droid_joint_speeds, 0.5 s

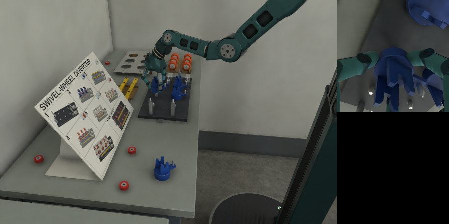R joints 12 31 63 19 -59 150, 609 -79 67, 0 0 -100, -97 -24 0, 43, tips 0 -29 152, 25 15 152, -27 16 152. Torso joints 811. Base. Camera 152 900 632, 31 -78 -55, -93 -38 1

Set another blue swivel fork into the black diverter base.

[0.01, 0.00, -0.18, 0.08, 0.19, -0.09, 0.81, 0.000, 0.002, -0.002, -0.004, -0.002, -0.002, 0.002, -0.002, -0.002, 0.000, 0.000, 0.000, 0.000]
